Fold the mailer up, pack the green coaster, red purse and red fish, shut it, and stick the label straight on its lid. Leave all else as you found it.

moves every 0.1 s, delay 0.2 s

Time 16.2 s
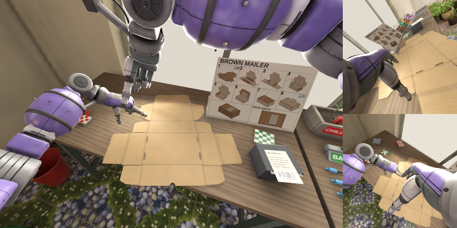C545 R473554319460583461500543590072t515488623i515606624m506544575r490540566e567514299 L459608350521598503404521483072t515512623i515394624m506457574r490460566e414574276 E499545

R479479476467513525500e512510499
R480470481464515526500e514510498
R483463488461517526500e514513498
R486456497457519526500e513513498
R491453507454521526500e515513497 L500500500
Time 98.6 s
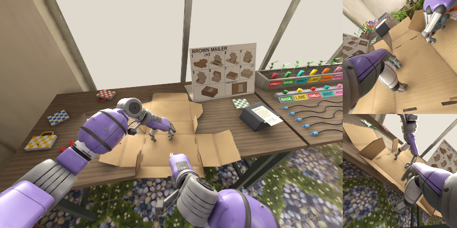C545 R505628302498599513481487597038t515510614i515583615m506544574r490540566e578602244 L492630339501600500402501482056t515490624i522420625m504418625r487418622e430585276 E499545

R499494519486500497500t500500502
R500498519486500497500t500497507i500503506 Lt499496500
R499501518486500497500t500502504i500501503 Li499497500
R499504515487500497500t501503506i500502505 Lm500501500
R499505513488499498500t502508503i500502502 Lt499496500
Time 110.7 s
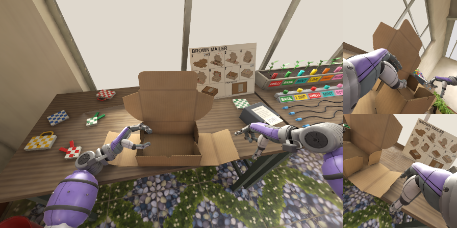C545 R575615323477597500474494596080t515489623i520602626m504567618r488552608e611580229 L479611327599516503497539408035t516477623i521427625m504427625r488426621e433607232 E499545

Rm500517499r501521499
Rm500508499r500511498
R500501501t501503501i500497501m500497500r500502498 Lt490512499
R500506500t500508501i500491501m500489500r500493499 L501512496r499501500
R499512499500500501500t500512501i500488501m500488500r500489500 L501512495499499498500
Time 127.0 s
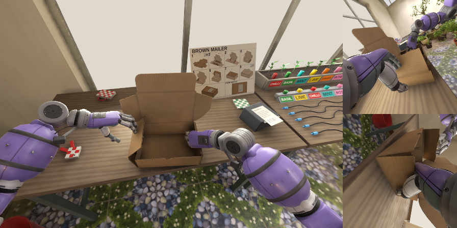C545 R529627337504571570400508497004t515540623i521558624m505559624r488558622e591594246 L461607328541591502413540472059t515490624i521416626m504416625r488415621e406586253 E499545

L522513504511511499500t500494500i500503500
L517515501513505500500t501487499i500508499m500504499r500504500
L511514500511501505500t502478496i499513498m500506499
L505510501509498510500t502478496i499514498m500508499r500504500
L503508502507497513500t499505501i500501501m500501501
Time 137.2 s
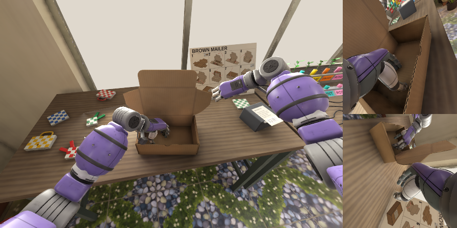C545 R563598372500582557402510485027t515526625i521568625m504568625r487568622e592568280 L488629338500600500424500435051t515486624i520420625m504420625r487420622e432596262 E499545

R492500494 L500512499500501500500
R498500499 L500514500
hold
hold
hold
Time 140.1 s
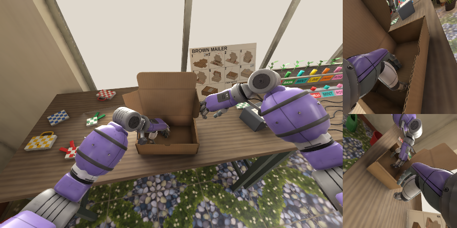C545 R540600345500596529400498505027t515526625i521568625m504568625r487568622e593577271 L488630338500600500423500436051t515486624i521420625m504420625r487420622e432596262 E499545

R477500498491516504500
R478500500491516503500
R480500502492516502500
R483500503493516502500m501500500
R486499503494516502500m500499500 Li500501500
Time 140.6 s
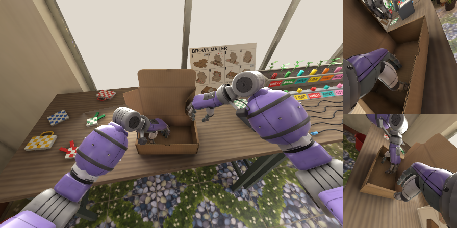C545 R528600343500599513406496534027t515526625i521568625m504569626r487567622e587580274 L488630338500600500423500436051t515486624i521420625m504420625r487420622e432596262 E499545

R488499502495515501500
R494500501497509500500m500499500
hold
R500501501r500502500
hold
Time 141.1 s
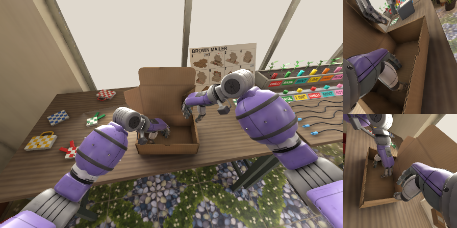C545 R523599343500600506415497553027t515526625i521568625m504568625r487568622e583581275 L489630338500600500423500436051t515486624i521420625m504420625r487420622e432596262 E499545

hold
R499501491 Li500502500
R499501479
R500501469
R501501466
R500501471 L499505499
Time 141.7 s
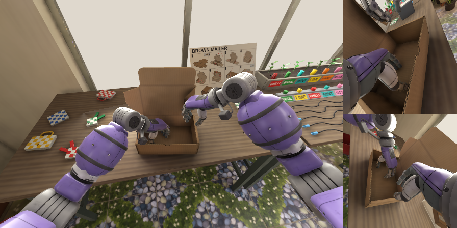C545 R523600335500600506415497553027t515526625i521568625m504568625r487569622e587584270 L489630338500600500423500436051t515486624i521420625m504420625r487420622e432596262 E499545

R499501481t500498500i500502500m500502500r500501500 L499500500i499502500
R493506496498502500500t500492500i500508500m500508500r500507500 L499489500
R486512508498504500500t500488500i500512500m500512500r500511500 L499476500t500496499i500503500m500502500r500503500
R482515514498505500500 L494461501502502500500t500493500i500507500m500508500r500508500
R481516514498505500500 L487453503504505500500t500496500i500511500m500511500r500511500e491488513
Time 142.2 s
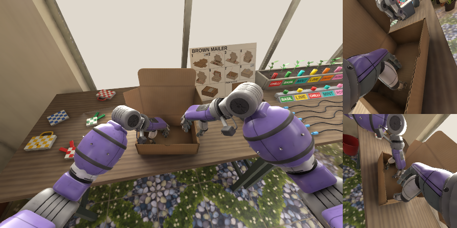C545 R520602328500600504417498555041t515519625i521575625m504575626r487576622e587586266 L488625337500600500423500436046t515482624i521422625m504420625r487421622e431595263 E499545

R482515514498505500500 L477455506506510501500t500497500i500505500m500510500r500505500
R483516514498504500500 L468462508508513502500t500497500i500504500m500505500r500504500
R484518513499504500500 L462472508509515503500
R486521511499504500500 L458480507510516504500t500497500r500502500
R492523506 L457490505510515504500t500496500i500503500m500502500
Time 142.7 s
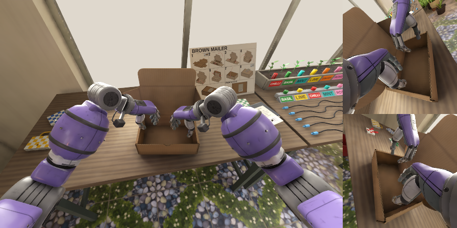C545 R511611336500600500422500562051t515514625i521580625m504580626r487580622e577589271 L475603341498599513412505452029t515476624i521431625m504432625r487431622e421587268 E499545

R496527503 L453496504511516504500t500499500i500501500m500501500
R499533501 L452502504510516505500t500496500i500502500m500501500
R499536500 L451503507510515506500t499500500i500499500m500499500
R500529500 L454500515510515506500t500501500
R500519500 L459497524510515506500
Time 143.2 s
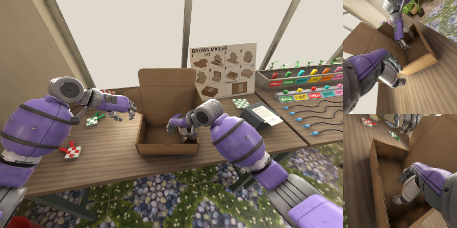C545 R508626337500600500423501564051t515514625i521580625m504580626r487580622e574593268 L450601345497594533402504480024t515472624i521434625m504433625r487432622e407581262 E499545

R501509500 L468495534511514507500t500501500
R502509499500501500500 L476496541511514507500
L487497543511514506500
Rt500502500 L496498538510512505500
L506499524507508504500
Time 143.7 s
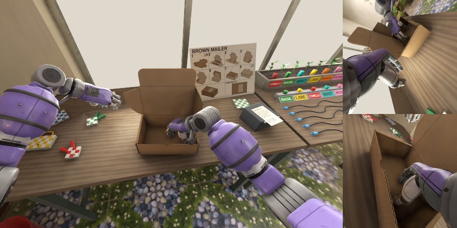C545 R508629338500600500424500565053t515513625i521580625m504580625r487580622e573593267 L434598363499586551400495506027t515474624i521432625m504432625r487432622e408572273 E499545

L512499510504504503500
Ri499499500 L510500503502502502500
Rt500503500
hold
Rm499500500
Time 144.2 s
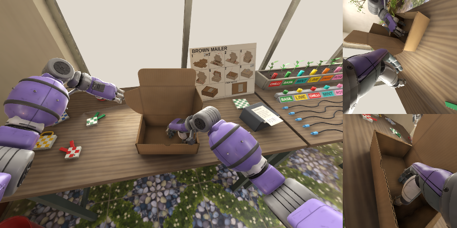C545 R508629338500600500424500564053t515513624i521580625m504580625r487580622e573593267 L438598369500582557402490515027t515474624i521432625m504432625r487432622e412570278 E499545

Rt500504500 L501500501
L504500500
L507500497500499499500
L507501492
Rt500505500i500499501 L507501487
Rm500500501 L508501483498500500500
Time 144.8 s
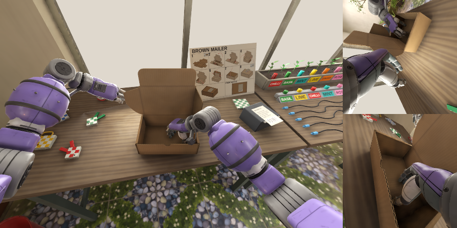C545 R508629338500600500424500564052t515513624i521580625m503580625r487580622e573593267 L440598368500582557401490513026t515474624i521432625m504433625r487432622e412571277 E499545

Rm501500501 L510501480496500500500
Ri501500500m501500500 L512500480494500500500m499498501
Rt500506500 L514500481493500500500
L516501482492498499500m499498501
Rt500506500 L518502482490495498500m500498500
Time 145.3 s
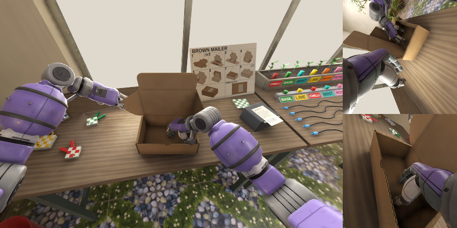C545 R508629338500600501424499565053t515513624i521580626m504580625r487580622e573593267 L444598357500586551401492514026t515474624i521432625m504433625r487432622e409575272 E499545

L520502483489492496500
Rt500506500 L521502485489490495500
Rt500507500 L523502487488489495500
L524501489488488496500
L525501492489486496500
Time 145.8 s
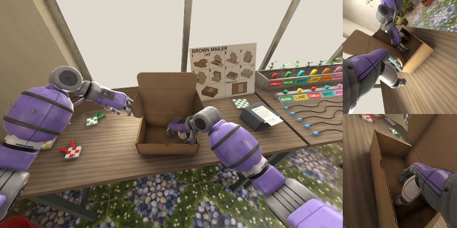C545 R508629338500600501424499565052t515513624i521580626m504580625r487580622e573593267 L455599348500594534400500499026t515474624i521432625m504433625r487432622e411578270 E499545

L524501495490485496500
L524501498490484496500m501498500
L522501501491484497500e516508505
Rt499507500m499499500 L520501503492484497500e516507505
Ri500499500 L518500503493484498500m500501500
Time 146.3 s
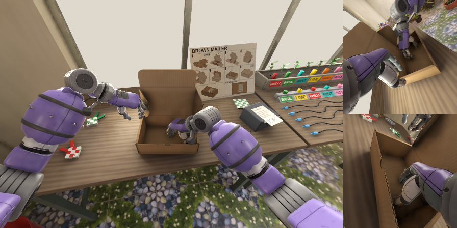C545 R508629338500600501424500565052t515513624i521580626m504580625r487580622e573593267 L467599344500599515404504471027t515474624i521432625m504431625r487433622e417581272 E499545

Rt499507500i500498499 L515500503494483498500
L511500503495485499500
R501509499 L507500502497491499500r500498500
Ri500501501m501499500 L502500502499496500500
hold
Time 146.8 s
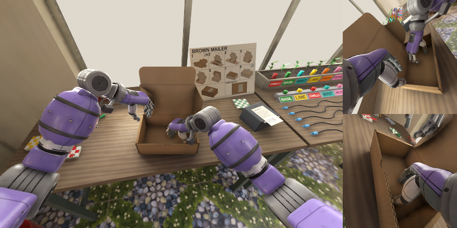C545 R508629338500600500424500565051t515514625i521578625m503580625r487580622e573593267 L474599345501600506415503447027t515474624i521432625m504432625r487433622e422583273 E499545

Rt500507499
Ri500501500
Rm500501500
L500501499
Ri500501500 L500501490
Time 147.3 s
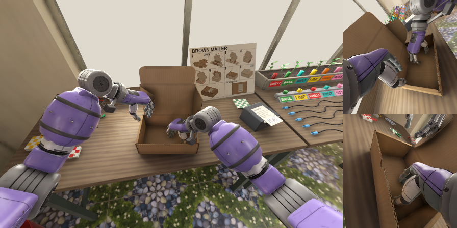C545 R508629338500600501424500565051t515514624i521579625m504579625r487580622e573593267 L474599345500600506416503446027t515474624i521432625m504432625r488432621e422584273 E499545

L500501480
Ri500502500 L500501471
L501501467
Rt500507500 L500501472
L500500480t500503500i500497500m500497500r500497500
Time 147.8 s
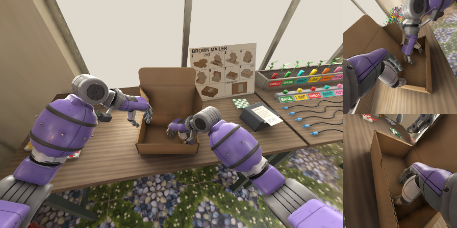C545 R508629338500600500424500565051t515514624i521579625m504579625r487580622e573593267 L474599333500600506416503446027t515474624i521432625m504432625r487431622e417587266 E499545

L501496492499500498500t500509500i500491500m500492500r500492500
L503491501498499497500t500514500i500486500m500487500r500488500
Rm500501501 L503488505498499497500t500516500i500484500m500484500r500487500
Rt500507500 L503488505499499497500t500517500i500483500m500483500r500484500
Ri500502501 L503488505499499496500t500518500i500483500m500482500r500482500
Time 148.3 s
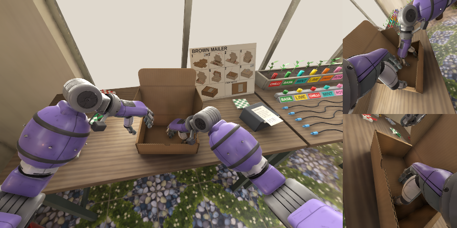C545 R508629338500600500424500565051t515514624i521580625m504580625r487580622e573593267 L475596328503600504417505445054t515487624i521418625m504419625r487419622e416587264 E499545

L503487505499498496500t500515500i500486500m500482500r500481500
L503488505498498496500t500514498i500491499m500486499r500489500
L503489505498499496500i500493499m500493500r500493500
Rm499502500 L502488505499499496500t500504499m500497500r500496500
L502488504499498496500
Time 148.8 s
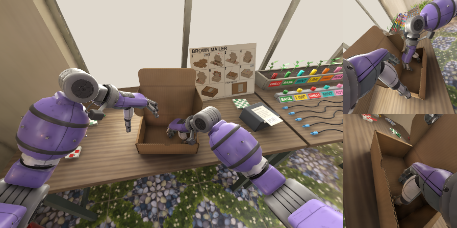C545 R508629338500600501424499565051t515514624i521580626m504579626r487580622e573593267 L477589330510599502419510443096t515511623i521397625m504394625r487396622e418586268 E499545

L503488504499498497500
Ri500501500 L503488505499499497500
Rt500506500 L503488506499499496500
Rm501500500 L502488505499498496500
L503488505499498496500
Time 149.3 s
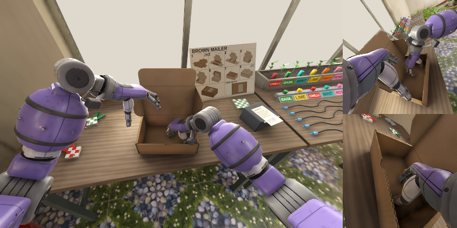C545 R508629338500600501424500565051t515514624i521580626m503581625r487580622e573593267 L479582332517599501421514440096t515512623i521394624m504393625r487393622e419584271 E499545

L503488505499499496500
Ri501501499 L503489505499499497500
L502488504499498497500
Rm500499500 L502489504498498496500
Ri499500501 L503488505498499496500
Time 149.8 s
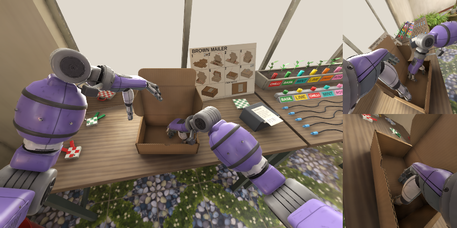C545 R508629338500600500424500565052t515514625i522580625m504581625r487580622e573593267 L480575334523597500424518438096t515512623i521394624m504393625r487393622e421582274 E499545

Ri499499501 L503488505499499497500e507497507
L503488505499498497500
L503488505499498496500
L503488505499499496500
L503488504499499496500
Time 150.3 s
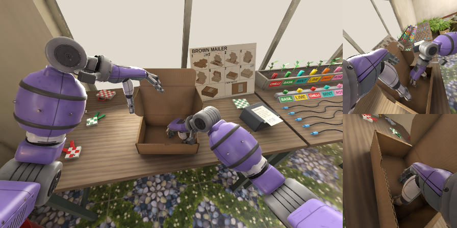C545 R508629338500600500424500564052t515514625i521580626m504580625r487580622e573593267 L482568336530595499427522435096t515512623i521394624m504393625r487393622e424580278 E499545

L503489504499498496500
L503490505499498497500
L502490505499499497500
Rt501507499 L502493504499499498500
Ri500499499 L501495503
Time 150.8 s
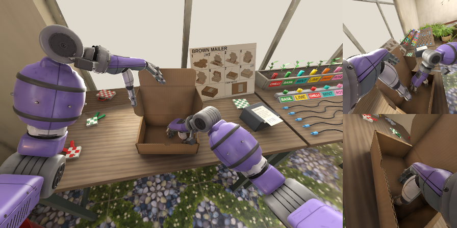C545 R508629338500600500424500564052t515514625i521580626m504580625r487580622e573593267 L484562337536593498430525433096t515512623i521394624m504393625r487393622e425578280 E499545

L501498502500500499500
L500500501500500499500
hold
Ri500500501
Li500499500
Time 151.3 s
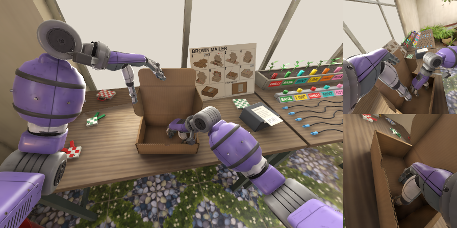C545 R508629338500600501424500564051t515514624i521579625m504580625r487580622e573593267 L484561338537593498431526432096t515512623i521394624m504393625r487393622e426577281 E499545

Lt518491502i501493497m500497499
Rt501507500i500501500 Lt548461497i503480490m500485497r499493497
Rm499500500 Lt559431479i504471481m500473492r498482491
Rt501504500i500502500 Lt536413460i505469476m500463482r497476487
Rt500503501 Lt494420455r497475484
Lt477450471i502490490m500486489
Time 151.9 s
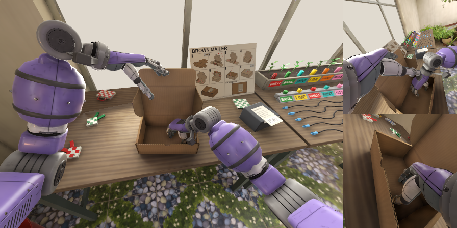C545 R508629338500600501424500564048t515517624i521579625m504580625r487580622e573593267 L484561338537593498431526432065t580446604i525367608m504364617r485375614e426577281 E499545

Rt500502501m500500501 Li501497496m500492492r498490491
Lt490494498m500495495r499494493
Rt500501500m501500500 L500501502
Rt500501500 L500503509i500499499
Rt500501500i500499500 L501505516i500499499
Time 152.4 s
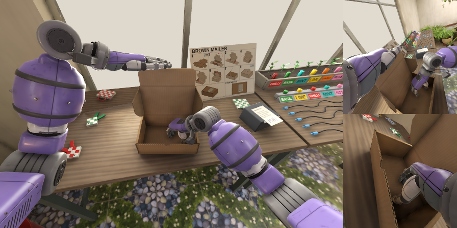C545 R508629338500600500424500565049t515516625i521580625m504579625r487580622e573593267 L484561338537593498431526432028t556396575i527360601m504347602r483356598e426577281 E499545

Rt500499500m500501500 L501506519i500499498
L500507517i500497496
L498512509i500498497
Rt500499500 L497517498i500498498
L497519485503500500500
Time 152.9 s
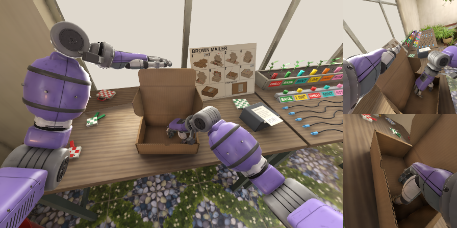C545 R508629338500600500424500565049t515516624i521580625m504580625r487580622e573593267 L484564345537593497431526432029t556396575i527357597m504347602r483355597e427576282 E499545

Rt500498500 L497518475506500500500
Rt500498501 L498519470510500501500
L498520471514500501500
L498523475516500501500m499504505e493528456
Rt499497501 L497526480515500502500m499505506e495525456
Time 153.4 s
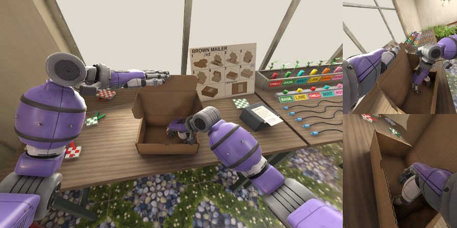C545 R508629338500600501424500565049t515516624i521580625m504580625r487580622e573593267 L483573333537592512431536437031t556396575i527356597m505343598r483355597e422589267 E499545

L495528485513500504500m498506507e495519459
Rt499496501 L493531487511500506500r499500501e494515461
Rt500495500 L492534491508499507500m496507508r499500501
Rt500494500 L492535495505498507500m495508509r499502503
L493534500505498506500m495507509r499502503
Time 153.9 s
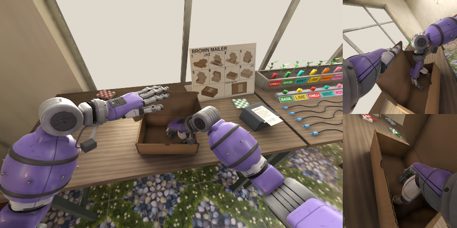C545 R508629338500600500424500565049t515516625i521579625m504580625r487580622e573593267 L481585325532587537428548449032t556396575i527356597m507342596r483353595e419599245 E499545

Ri500501500 L494533504506498505500i500499499m498507509
Rt500494500 L494532509507498505500m498508510
L494529512507498505500i499499498m498510512r500503504
Rt500493501i500501500m500499500 L494527515506498504500i498498497m498512514r500504505
L495524516505498503500i497498497r500505506
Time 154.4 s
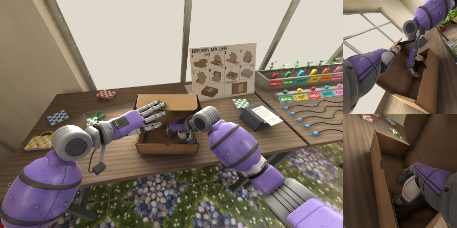C545 R508629338500600501424500564049t515515624i521579625m504580625r487580622e573593267 L478600327525583550425549456030t556396575i529360601m504342596r482351592e419601234 E499545

L497517514504498502500i499499499m500511511
Rt500493501 L499513512503498501500i500499499r500503503e507503499
L500508507502499501500m501507507r500504503e506502500
L500504503m501496496r501504504
Rt500493500 L499498496m501492492
